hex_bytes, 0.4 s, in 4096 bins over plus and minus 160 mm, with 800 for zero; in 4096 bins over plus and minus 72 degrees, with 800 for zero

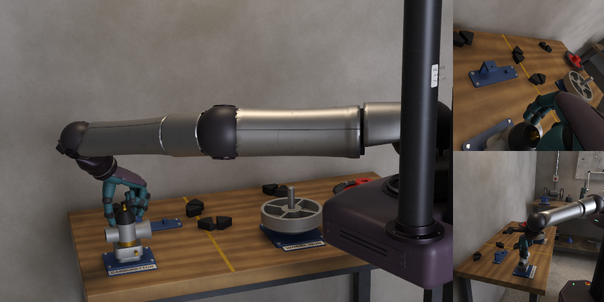R -250 633 1574, 0 100 0, 69 0 73, 57, tips 16 10 124, 24 82 125, 7 82 125, -10 40 60, -22 41 54. Camera 1563, -1 30 95, 100 4 0

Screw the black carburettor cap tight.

7E080567B8008008003537FC7688078018B28018018B68018018038227FD80181F
